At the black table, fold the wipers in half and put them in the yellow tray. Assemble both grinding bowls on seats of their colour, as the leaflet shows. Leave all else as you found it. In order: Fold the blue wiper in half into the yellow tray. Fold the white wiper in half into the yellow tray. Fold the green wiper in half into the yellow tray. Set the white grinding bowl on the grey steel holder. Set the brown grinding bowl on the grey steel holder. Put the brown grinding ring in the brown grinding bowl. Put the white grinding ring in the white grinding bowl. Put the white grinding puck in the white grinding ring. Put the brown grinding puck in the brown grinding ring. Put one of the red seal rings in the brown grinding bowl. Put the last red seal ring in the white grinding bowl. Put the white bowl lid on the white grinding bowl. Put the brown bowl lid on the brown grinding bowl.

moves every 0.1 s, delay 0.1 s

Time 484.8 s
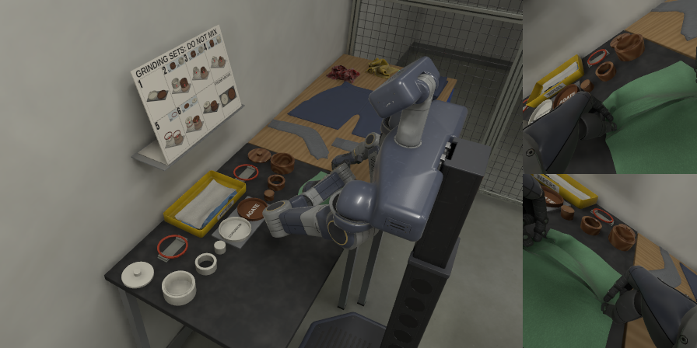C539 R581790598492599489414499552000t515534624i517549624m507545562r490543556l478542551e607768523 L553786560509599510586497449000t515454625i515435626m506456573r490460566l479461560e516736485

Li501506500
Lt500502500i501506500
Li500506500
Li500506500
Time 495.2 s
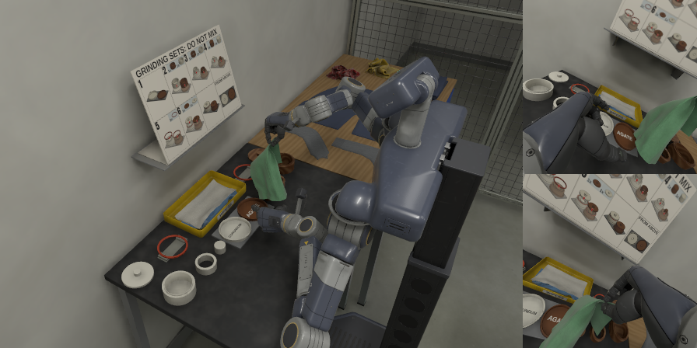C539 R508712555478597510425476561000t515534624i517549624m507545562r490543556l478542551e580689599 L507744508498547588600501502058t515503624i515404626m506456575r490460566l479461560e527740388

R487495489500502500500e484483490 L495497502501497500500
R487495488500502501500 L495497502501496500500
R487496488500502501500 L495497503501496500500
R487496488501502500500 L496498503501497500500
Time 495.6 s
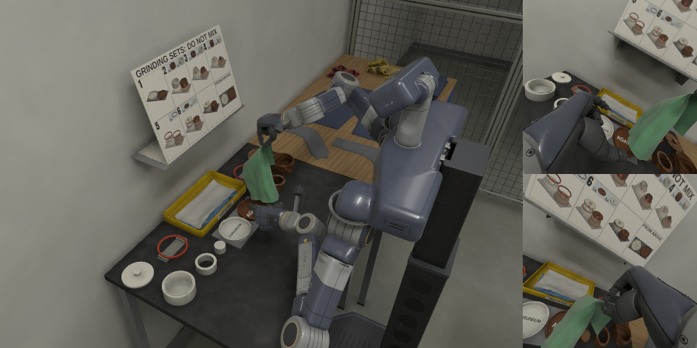C539 R501710550478597512426476563000t515534624i517549624m507545562r490543556l478542551e573682595 L504743509493546589600500508058t515503624i515404626m506456575r490460566l479461560e527744391

R488496490501502500500 L496498502500497500500
R490496490500502500500 L496498502500497500500
R494497492500502500500 L497498502
R496498495 L499499502
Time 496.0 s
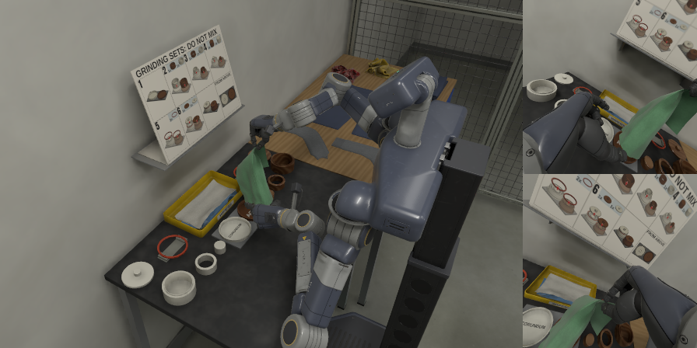C539 R496709546479597513428476565000t514534624i517549624m507545562r490543556l478542551e565680589 L501742510490545588599499512058t515503624i515404626m506456575r490460566l479461560e528747395

hold
L501499500
L501499500500499501500
hold
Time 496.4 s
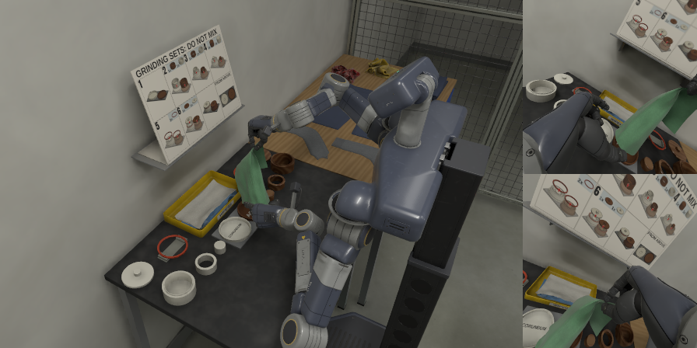C539 R495709545479597513429475566000t514534624i517549624m507545562r490543556l478542551e563680588 L501742510489545588599500512058t515503624i515404626m506456575r490460566l479461560e528748396

hold
hold
R501500499
hold
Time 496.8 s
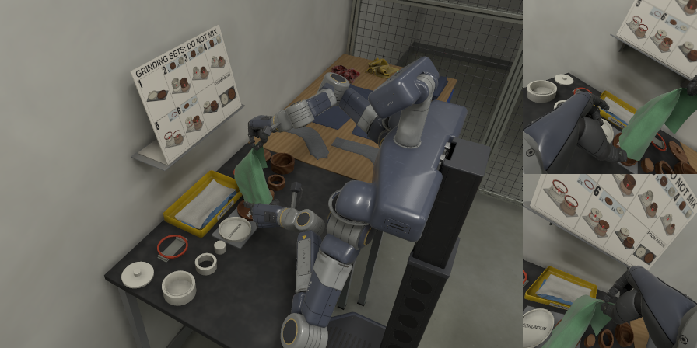C539 R495709545479597513429475566000t514534624i517549624m507545562r490543556l478542551e563680588 L501742510489545588599500513058t515503624i515404626m506456575r490460566l479461560e528749397

hold
hold
hold
hold
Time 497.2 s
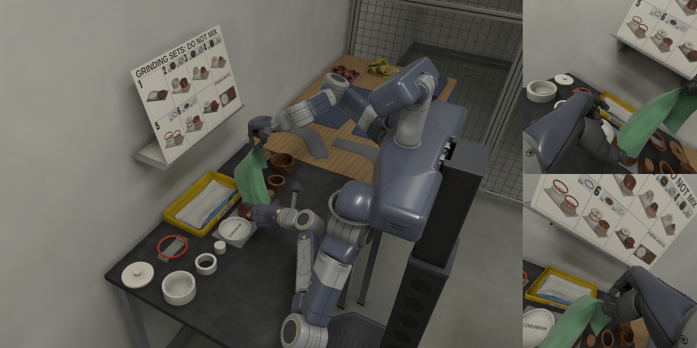C539 R495709545479597513429475566000t514534624i517549624m507545562r490543556l478542551e563680588 L501742510489545588599500513058t515503624i515404626m506456575r490460566l479461560e528749397

L502499500
hold
hold
hold
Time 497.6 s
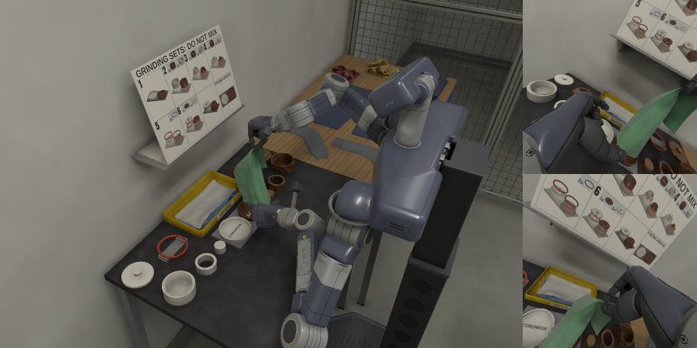C539 R495709545479597513429475566000t514534624i517549624m507545562r490543556l478542551e563680588 L501742510489545588599500513058t515503624i515404626m506456575r490460566l479461560e528749397

hold
hold
hold
hold
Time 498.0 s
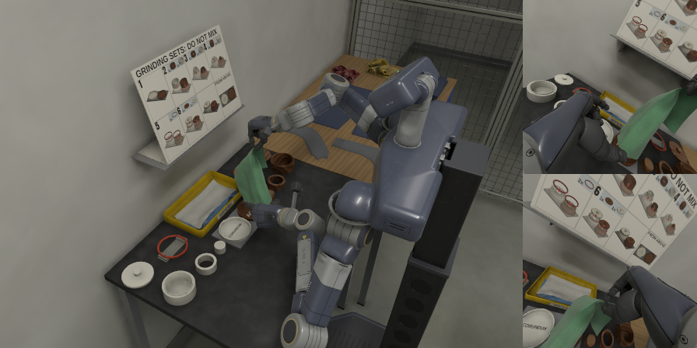C539 R495709545479597513429475566000t514534624i517549624m507545562r490543556l478542551e563680588 L501742510489545588599500513058t515503624i515404626m506456575r490460566l479461560e528749397

hold
hold
hold
hold
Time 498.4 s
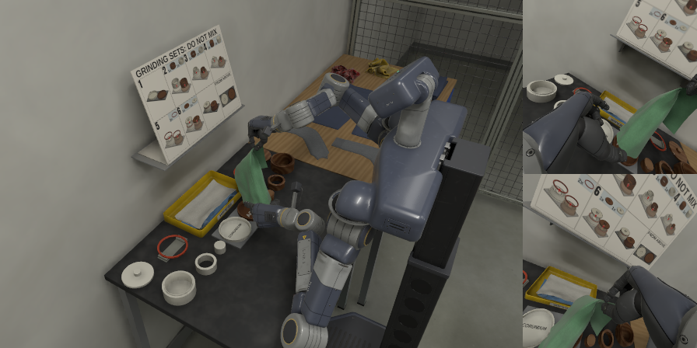C539 R495709545479597513429475566000t514534624i517549624m507545562r490543556l478542551e563680588 L501742510489545588599500513058t515503624i515404626m506456575r490460566l479461560e528749397

hold
hold
L503501502500498500500t500497500i500502500
L504502505500496500500m500500499l500500499
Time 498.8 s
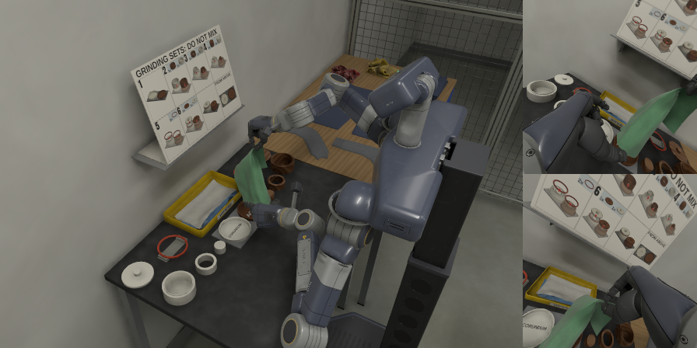C539 R495709545479597513429475566000t514534624i517549624m507545562r490543556l478542551e563680588 L501742510488545588599500513058t515503624i515404626m506456575r490460566l479461560e528749397

L506503508501493500500t500492501i500507501m500500497r500500498l500500498
L508504509500491500500t500499500i499500500m500501500r500501500l500501500
L508505510500491500500t500496500i500503500m500501500r500500499l501500500
L508505510500491500500t500502499i500498499m500500501r500500501l500500501
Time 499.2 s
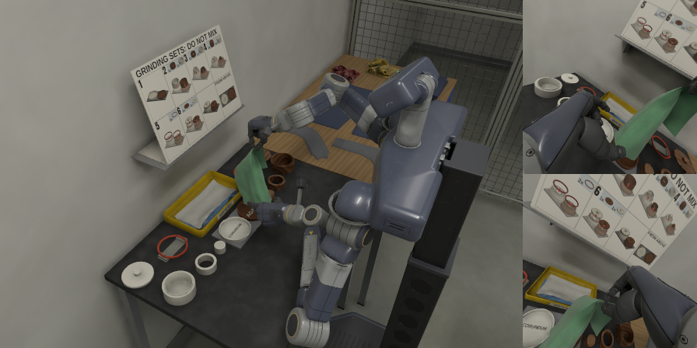C539 R495709545479597513429475566000t514534624i517549624m507545562r490543556l478542551e563680588 L503743514479545587597500524051t515498625i515408626m506457573r490460565l479461559e531756406

L507505510500491500500t500498500i500501500
L507505510500493500500t500503500i500498500
L507505509500495500500i500499500
L506505508500497500500
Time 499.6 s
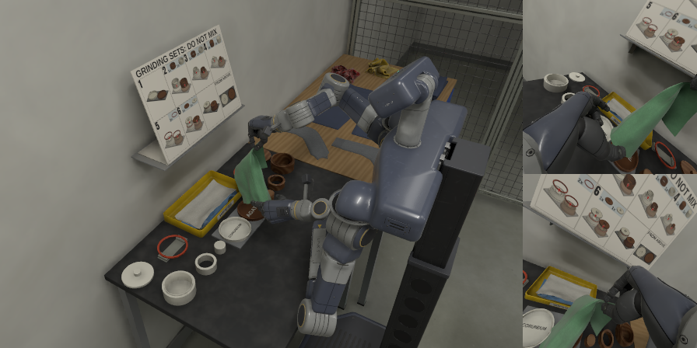C539 R495709545479597513429475566000t514534624i517549624m507545562r490543556l478542551e563680588 L505746518469545583594500535052t515498625i515407626m506456574r490460566l478461560e539764418

L504505508
L502505507
L501505508
L500505509
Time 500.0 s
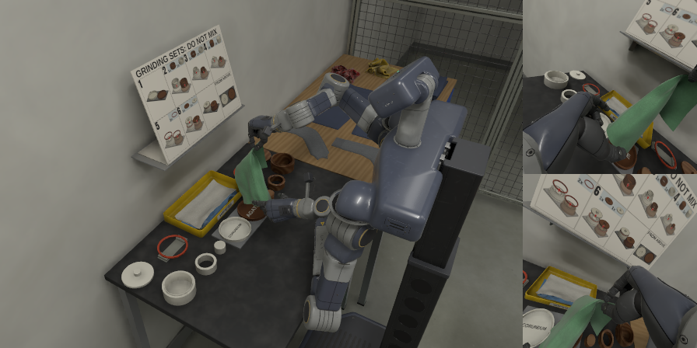C539 R495709545479597513429475566000t514534624i517549624m507545562r490543556l478542551e563680588 L506748522467545583593500537053t515500625i515407626m506456574r490460566l478461560e543766423

L499505510
L497505510
L495505510
L494505510
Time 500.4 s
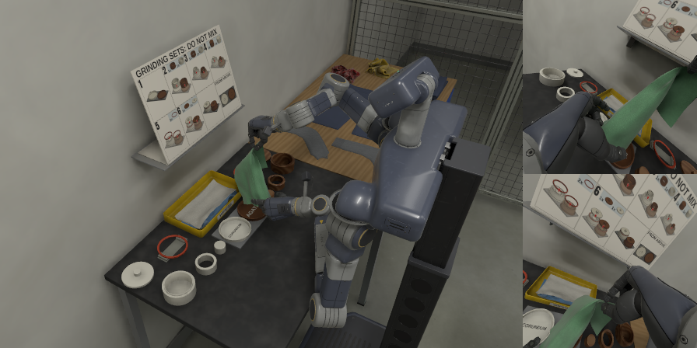C539 R495709545479597513429475566000t514534624i517549624m507545562r490543556l478542551e563680588 L505751527467545583593500537053t515500625i515407626m506456574r490460566l478461560e548767427

L494504509
L495504507
L496503505
L497501503
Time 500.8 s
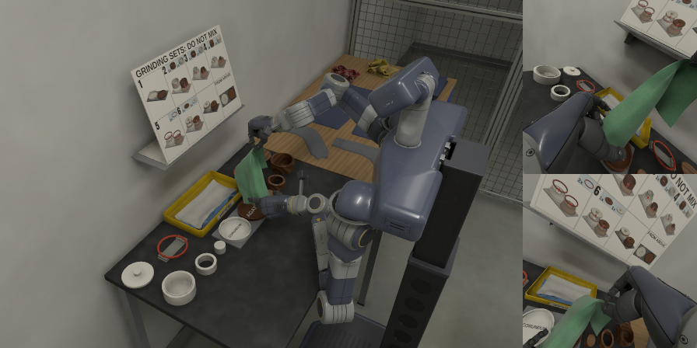C539 R495709545479597513429475566000t514534624i517549624m507545562r490543556l478542551e563680588 L502753531467546583593500537053t515500625i515407626m506456574r490460566l478461560e553768430

L499500501
hold
hold
L502499498500499500500t500497500i500502500
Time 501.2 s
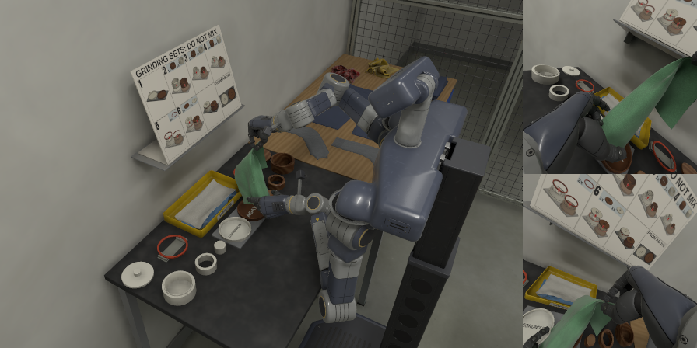C539 R495709545479597513429475566000t514534624i517549624m507545562r490543556l478542551e563680588 L501753532467545583593500537053t515500625i515407626m506456574r490460566l478461560e555768432

L502498496t500496500i500503500
L502497496t500496500i500503500
L502498496t500496500i500503500
L502499497500499501500t500496500i500503500
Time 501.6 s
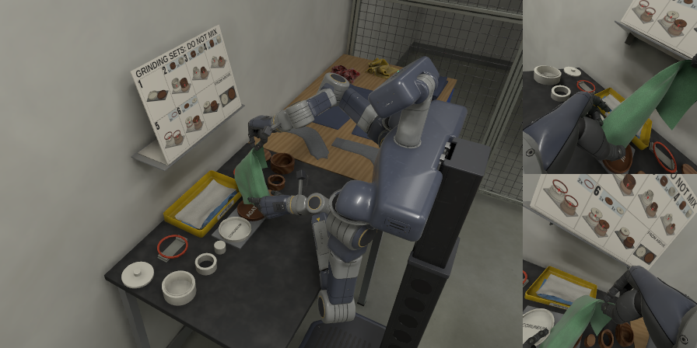C539 R495709545479597513429475566000t514534624i517549624m507545562r490543556l478542551e563680588 L502753530466545583593500538048t515496625i515410626m506456574r490460566l478461560e554768431

Lt500496500i500503500
L501500500500500500500t500496500i500503500
Lt500497500i500503500
Lt500497500i500503500
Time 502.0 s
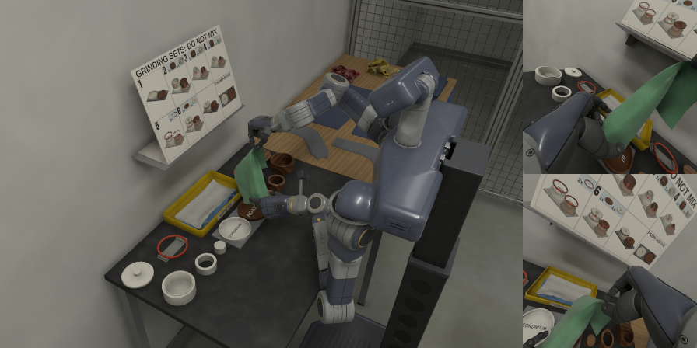C539 R495709545479597513429475566000t514534624i517549624m507545562r490543556l478542551e563680588 L502753530466545582592500538041t515491625i515414626m506456574r490460566l478461560e554768431

Lt500497500i500503500
Lt500497500i500504500
Lt500497500i500504500
L501499499t500497500i500504500
Lt500497500i500505500
Lt500496500i500505500
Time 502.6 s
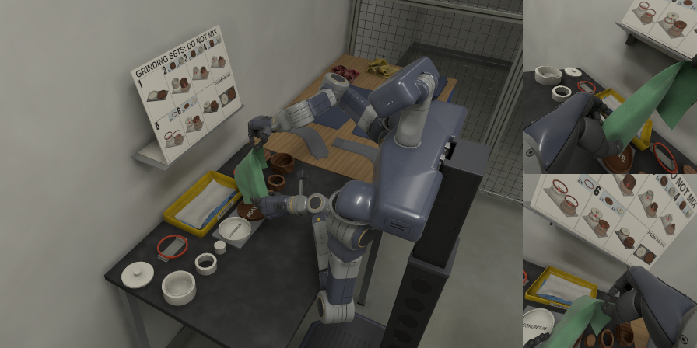C539 R495709545479597513429475566000t514534624i517549624m507545562r490543556l478542551e563680588 L502753530466545582592500538033t515486625i515420626m506456574r490460566l478461560e554768431

Lt500496500i500506500
Lt500496500i500506500
Lt500496500i500506500
Lt500496500i500506500
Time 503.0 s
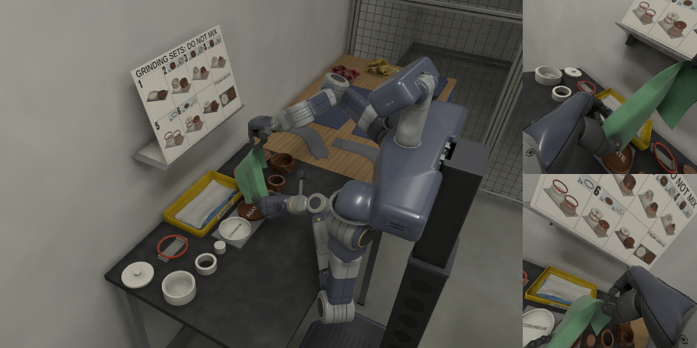C539 R495709545479597513429475566000t514534624i517549624m507545562r490543556l478542551e563680588 L502753530466545582592500538025t515482625i515427626m506456574r490460566l478461560e554768431

Lt500495500i500507500
Lt500495500i500507500
Lt500495500i500507500
Lt500495500i500507500
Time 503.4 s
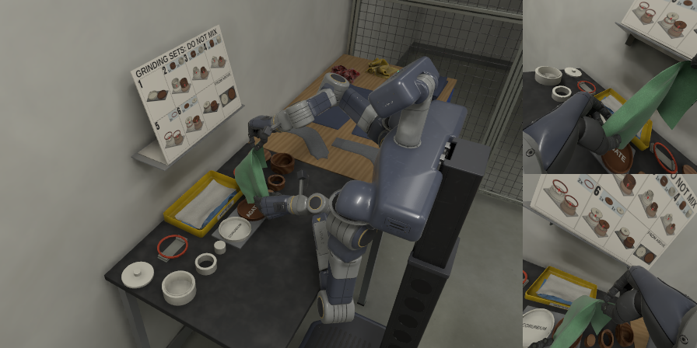C539 R495709545479597513429475566000t514534624i517549624m507545562r490543556l478542551e563680588 L502753530466545582592500538016t515476625i516435626m506456574r490460566l478461560e554768431

Lt500495500i501507500
Lt500494500i501507500
Lt500495500i501507500
Lt500494500i501507499
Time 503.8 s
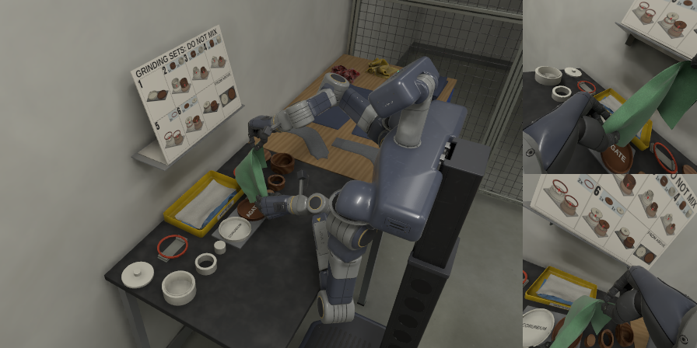C539 R495709545479597513429475566000t514534624i517549624m507545562r490543556l478542551e563680588 L502753530466545582592500538005t515470625i516444626m506456574r490460566l478461560e554768431

Lt500494500i501508498
Lt500494500
Lt499494500
Lt500492499
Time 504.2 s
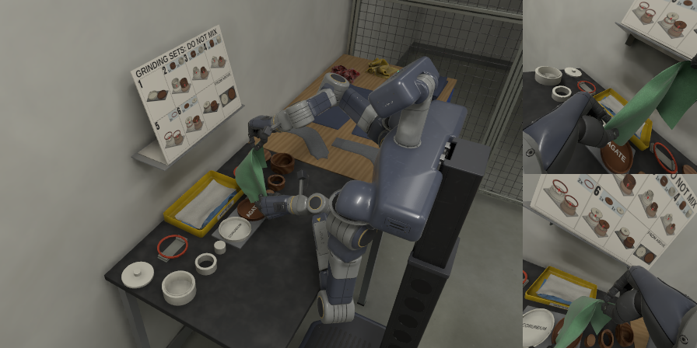C539 R495709545479597513429475566000t514534624i517549624m507545562r490543556l478542551e563680588 L502753530466545582592500538000t515465625i517450625m506456574r490460566l478461560e554768431

Lt501492498i501506498
Lt501488496i502511496m500500498r500499498l500500498
Lt501486495i502513495m500500497r500500497l501500497
Lm500500497r500500497
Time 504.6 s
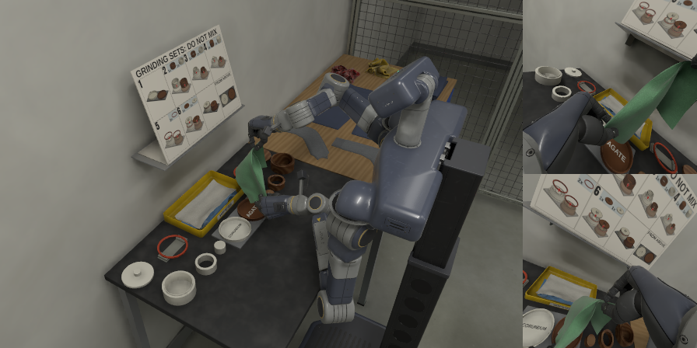C539 R495709545479597513429475566000t514534624i517549624m507545562r490543556l478542551e563680588 L502753530466545582592500538000t515464626i517450625m506456573r490460565l478461559e554768431

Lm500500497r500500497l501499497
Lm500500497r500500497
Lm500500497r500500497l500500498
Lm500500497r500500497l500500498
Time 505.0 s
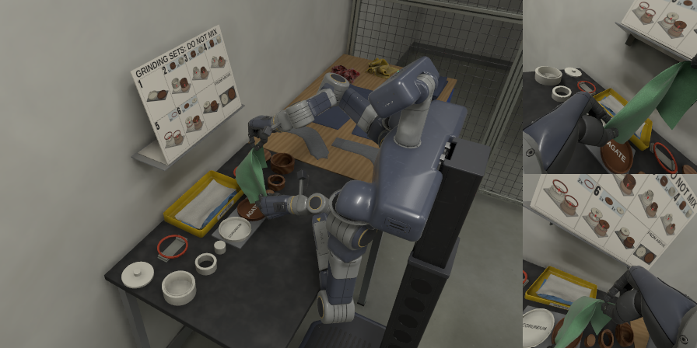C539 R495709545479597513429475566000t514534624i517549624m507545562r490543556l478542551e563680588 L502753530466545582592500538000t515465625i517450625m506456569r490460561l479460555e554768431

Lm500500497l500500498
Lm500500497r500499497l500499498
Lm500500497l500499498
Lm500499498
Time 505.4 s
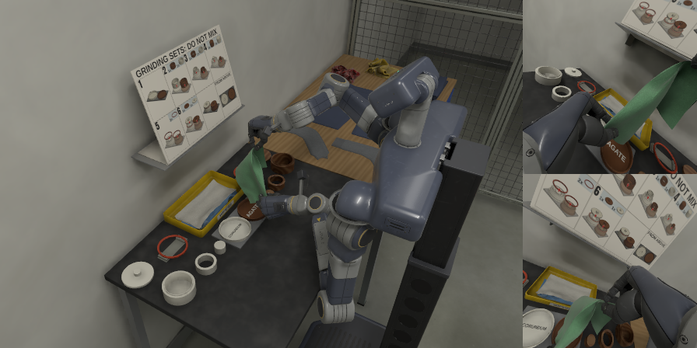C539 R495709545479597513429475566000t514534624i517549624m507545562r490543556l478542551e563680588 L502753530466545582592500538000t515465625i517450625m506456565r490460558l479460553e554768431

Lr499499499l500499499
Lm500499499
Lr500498499
hold
R501500501 L499500498499501500500
R502501502 L498500497498502501500
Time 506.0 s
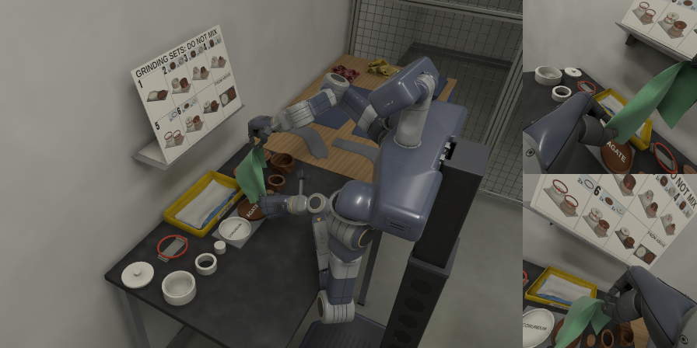C539 R495709545479597513429475566000t514534624i517549624m507545562r490543556l478542551e563680588 L502753530466546582592500538000t515465625i517450625m506455563r490457556l478458551e554768431

R502502503500499501500 L496499496497503502500
R502503504 L495499495495504502500
R502504506499498501500e510501507 L494499495494504502500
R502504506e510503508 L494500495494504503500
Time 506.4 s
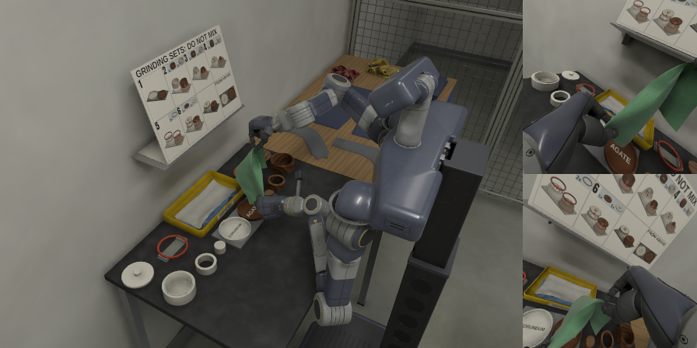C539 R495710547478597512428475565000t514534624i517549624m507545562r490543556l478542551e565681589 L500753528469550581594505533000t515465625i517450625m506455563r490457556l478458551e551768429

R503504506500498501500e508505506 L494500495494504503500
R502504505500498501500 L493499495494505502500
R502505505 L493498495494505502500
R502505505499498501500 L493498495494504503500
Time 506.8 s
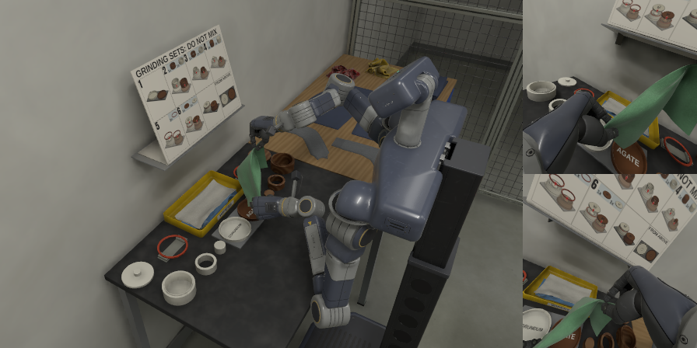C539 R496712550476596511427474563000t514534624i517549624m507545562r490543556l478542551e569683593 L497753526473556578596511526000t515465625i517450625m506455563r490457556l478458551e550767427

R503506506 L494498495494504503500
R503506505500498501500 L494498495494505503500
R502506505500498501500 L494498496494505502500
R502506504500498501500 L494497496495505502500e508501505
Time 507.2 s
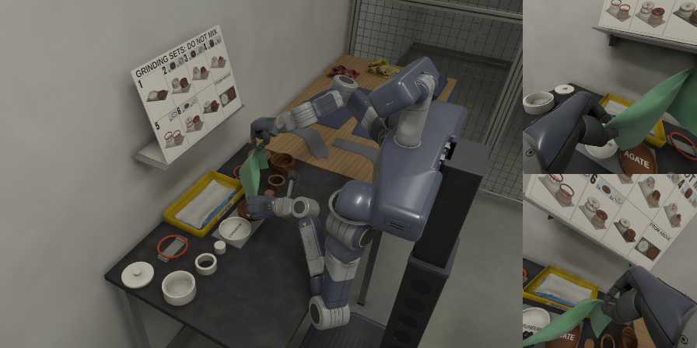C539 R496715552474596510425474561000t514534624i517549624m507545562r490543556l478542551e573686595 L493753525475563574597517518000t515465625i517450625m506455563r490457556l478458551e549767426

R503506505 L494497496494505502500e510502507
R502506504499498501500 L493498496494504503500e511502510
R502507504499498501500 L494497497494504503500e510502511
R502507504500498501500 L494497496494504503500e504501509
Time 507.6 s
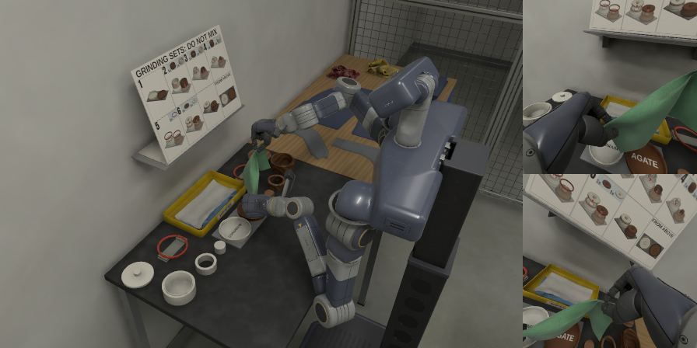C539 R497718555473596508424474559000t514534624i517549624m507545562r490543556l478542551e576688597 L490752523478568570597521509000t515465625i517450625m506455563r490457556l478458551e553768429

R502507504500498501500 L495498497494505502500e488499500
R502507503 L494497496494505502500e471497492
R502507503500499501500 L493496497494504503500e467495490
R501508503500498501500 L493496497494504503500e470494492
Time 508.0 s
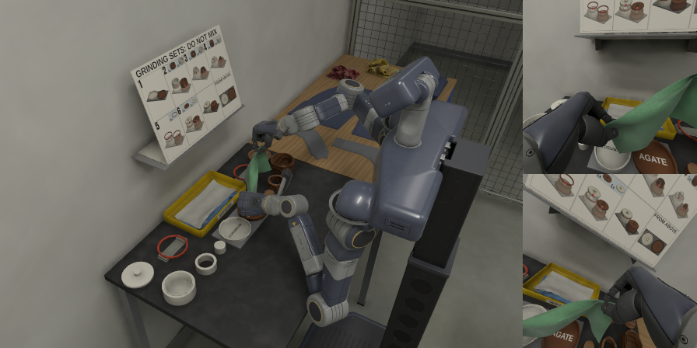C539 R497722557472596507423473558000t515534624i517549624m507545562r490543556l478542551e580691599 L488751522481574564597525500000t515465625i517450625m506455563r490457556l478458551e548767430

R502508503499498501500 L494496497494505502500e473493494
R502508503499498501500 L495496498494505502500e475493495
R502507503 L495496498494504502500e476492496
R502508503500498501500 L494496498494505503500e477492496
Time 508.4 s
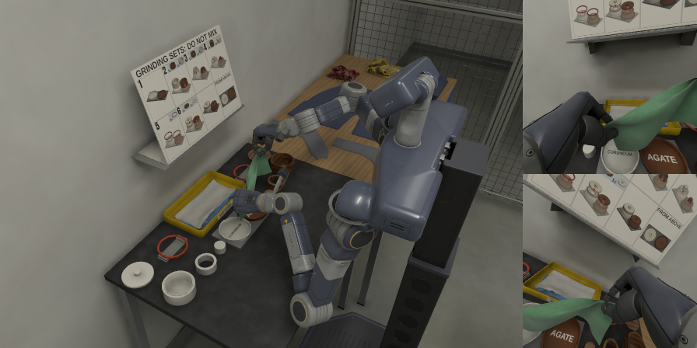C539 R497725558470595506422472555000t515534624i517549624m507545562r490543556l478542551e584694601 L485750521482579559595528490000t515464625i517450625m506455563r490457556l478458551e536765427

R502509502 L494496499494505503500e478491497
R501508502500498501500 L495495499494504502500
R501508502499498501500 L495495499494504502500
R502509502 L495495499494505503500
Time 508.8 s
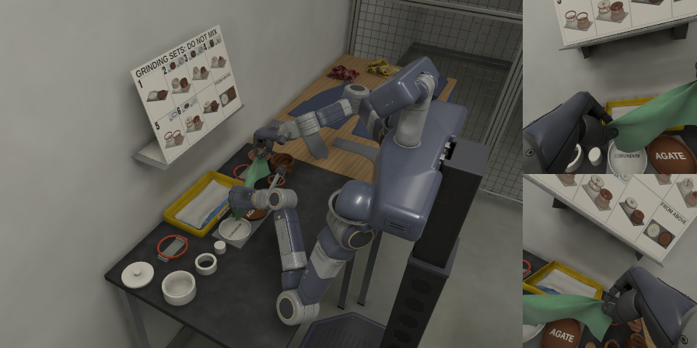C539 R498729560469595505420471553000t515534624i517549624m507545562r490543556l478542551e587697602 L482748520483584552593530481000t515464625i517450625m506455563r490457556l478458551e527761426

R502509501500498501500 L495495500494505503500
R501509501500498501500 L495495500494505502500
R500509501499498501500 L495495500494505502500
R500509501e505504501 L495495500494505503500
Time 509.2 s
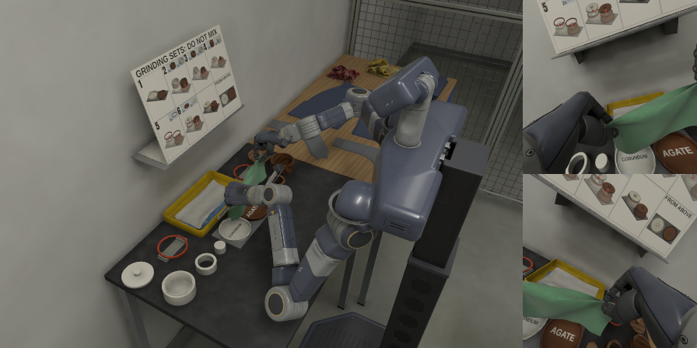C539 R498734560468595503419471551000t515534624i517549624m507545562r490543556l478542551e590701602 L479746520484588545590532471000t515464625i517450625m506455563r490457556l478458551e519757425

R501509500500499501500 L496495501494504503500
R501508500500498501500 L496495501494504502500
R501509500500498501500 L496495501494505502500
R500509500499498501500 L496495501494505502500
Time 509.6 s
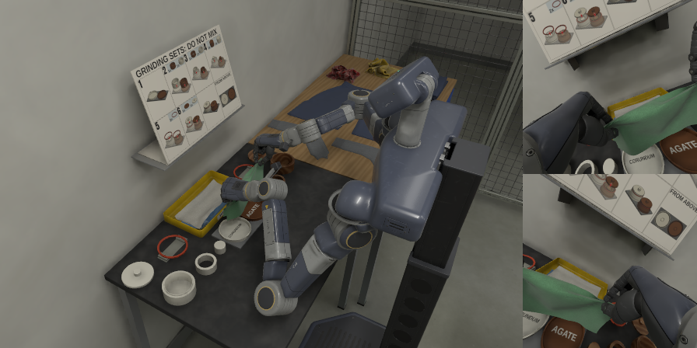C539 R498738561467594502418470549000t515534624i517549624m507545562r490543556l478542551e593703603 L477744521483591538587532462000t514464625i517450625m506455563r490457556l478458551e511752426

R500508500 L496495501495504502500
R500508499500499501500 L497496501496503502500
R501506499500499501500 L499497501497503502500
R501503499500499501500 L499497500498502501500
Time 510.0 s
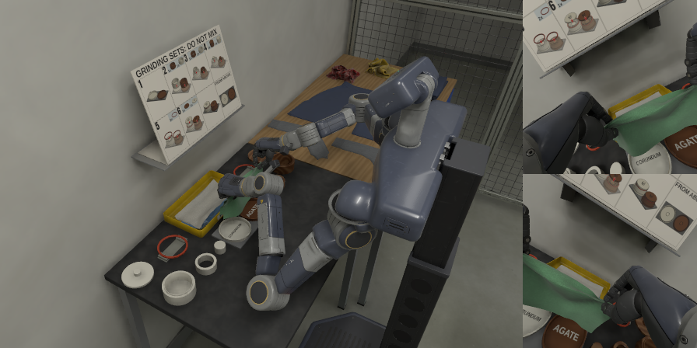C539 R497742561465594500418469548000t515534624i517549624m507545562r490543556l478542551e594707602 L475743521483593532583531455000t514464625i517450625m506455563r490457556l478458551e506747427

R501501499 L500498500499501501500
hold
L501500499
hold
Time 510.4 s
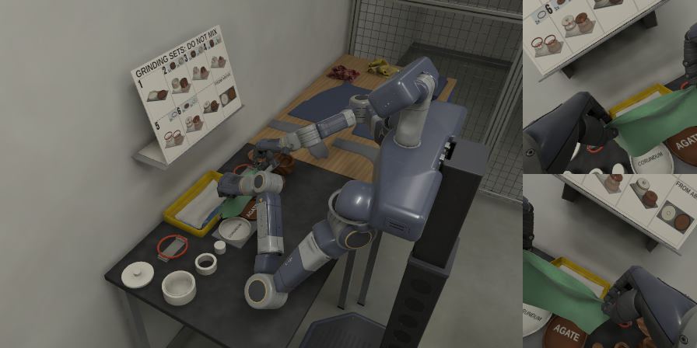C539 R497742561465594500418469548000t515534624i517549624m507545562r490543556l478542551e595708602 L475742522482593531582531453000t514464625i517450625m506455563r490457556l478458551e505746427

hold
hold
hold
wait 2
R498500501 L498500501e496496500
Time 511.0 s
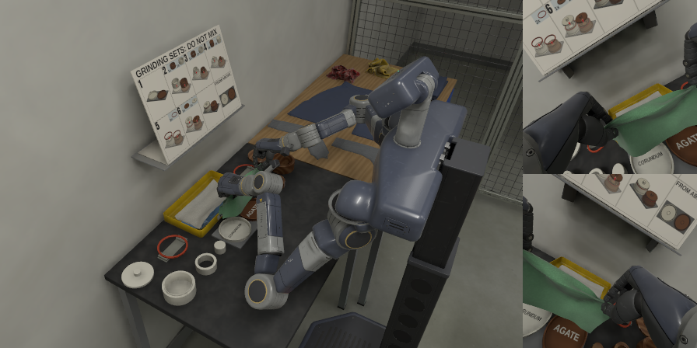C539 R497742561465594500418469548000t515534624i517549624m507545562r490543556l478542551e595708602 L475743522482593531582531453000t514464625i517450625m506455563r490457556l478458551e505746427

R495502504 L495501503
R492503506501500501500e498499500 L492502505500500501500
R490503507501500502500 L490503506501500502500
R488503508501500502500 L488504507501500502500
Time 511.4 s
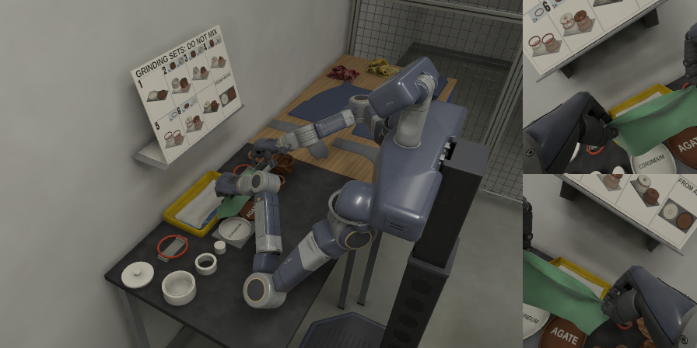C539 R495743563464593501418468547000t515534624i517549624m507545562r490543556l478542551e595708602 L472743523482593531582532453000t514464625i517450625m506455563r490457556l478458551e504745427

R488504508501500502500 L487504508501500502500
R487504508502500502500 L487503508502500503500
R487504509502500502500 L487503508
R487504508501500503500e496501499 L487503508501500502500
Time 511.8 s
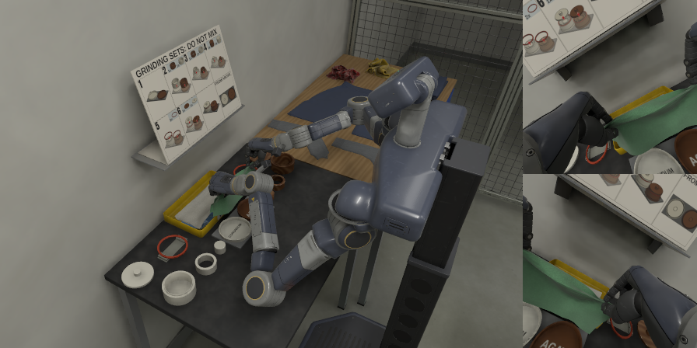C539 R489745567462592502419465547000t515534624i517549625m507545562r490543556l478542551e593709602 L466745527479592532581535453000t514464625i517450625m506455563r490457556l478458551e504745428

R487504508e495500499 L486503508501500502500
R487503508501500502500 L486503507501500502500
R487502508501500502500 L486503507501500502500
R486502508501500502500 L487503508502500502500e496496504
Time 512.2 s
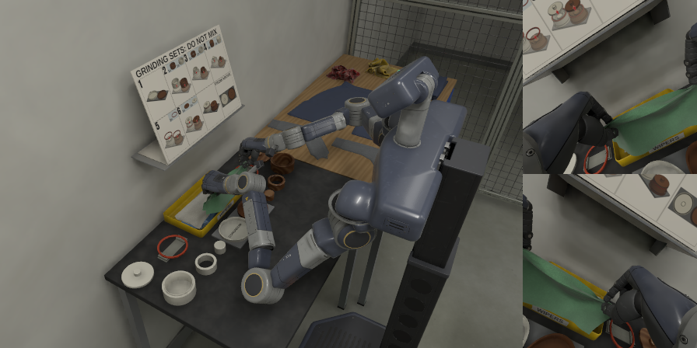C539 R482747571459591503420462546000t515534624i517549625m507545562r490543556l478542551e591710601 L460747531476591533580537454000t514464625i517450625m506455563r490457556l478458551e502744430

R486502508501500502500 L487502508502500502500
R486502508501500502500 L486502507501500502500
R486502508502500502500 L486502507501500502500
R487502508e491500497 L486502508
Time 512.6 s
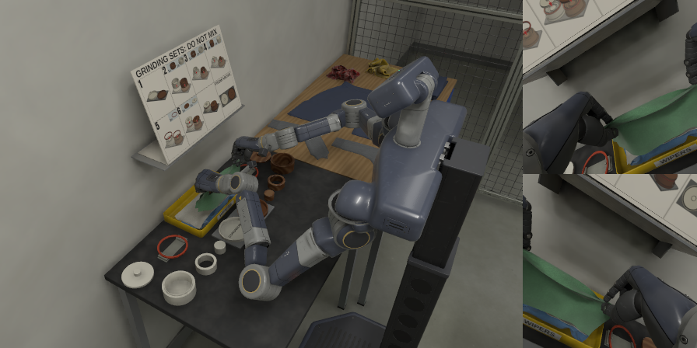C539 R476748575457590504421460546000t515534624i517549625m507545562r490543556l478542551e588712600 L453748534474590535579540454000t514464625i517450625m506455563r490457556l478458551e501743432

R487502508501500502500e491499497 L486502508501500502500
R486502508 L486501508
R486502507501500502500 L486501507501500501500
R486501508 L486502507502500501500
